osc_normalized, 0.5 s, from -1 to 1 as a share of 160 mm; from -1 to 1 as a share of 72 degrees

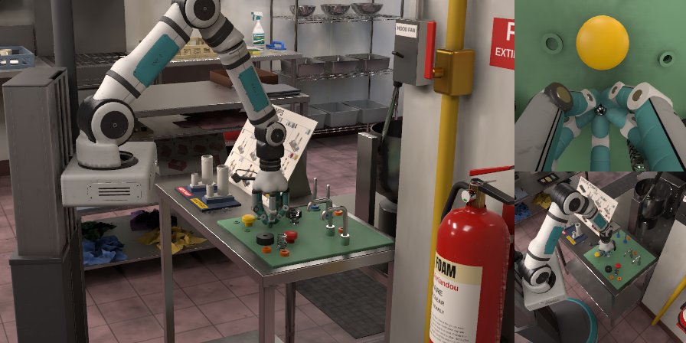R 478 203 34, 0 0 -100, 93 37 0, 9, tips 0 -12 146, 12 -4 145, 8 10 146, -7 10 146, -12 -4 146. Base. Camera 297 -1760 756, 7 96 -28, 100 -7 0

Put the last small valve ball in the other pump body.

[-0.005, 0.001, 0.654, 0.009, -0.030, -0.006, 1.00, 0.000, 0.013, -0.012, -0.020, 0.003, -0.014, -0.009, -0.013, -0.014, 0.007, -0.012, -0.010, 0.016, 0.003, -0.009, 0.000, 0.000, 0.000]
